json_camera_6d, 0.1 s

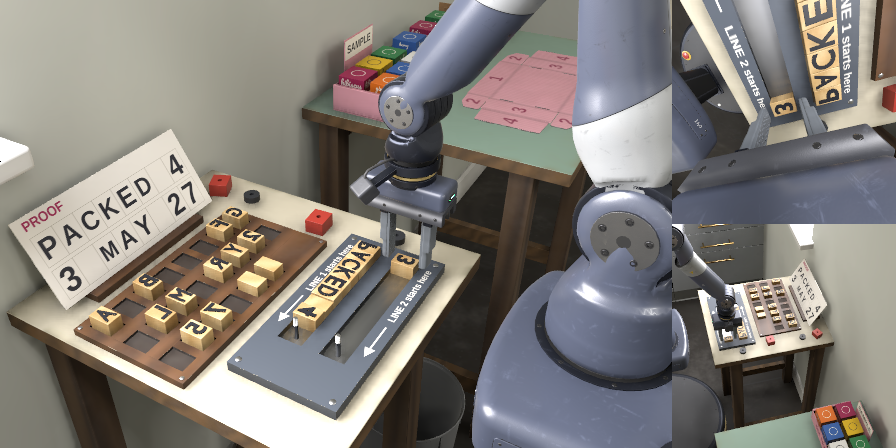R 97 39 935, 1 82 57, -86 -28 42, 44. Base. Camera 607, -1 -82 -57
{"arm": {"position": [0.097, 0.039, 0.935], "rotation": [-0.509, 0.496, -0.703, -0.861, -0.281, 0.425], "gripper": 0.044}, "base": [0.000, 0.000, 0.000]}

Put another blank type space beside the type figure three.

{"arm": {"position": [0.077, 0.028, 0.927], "rotation": [-0.509, 0.496, -0.703, -0.861, -0.281, 0.425], "gripper": 0.044}, "base": [0.000, 0.000, 0.000]}
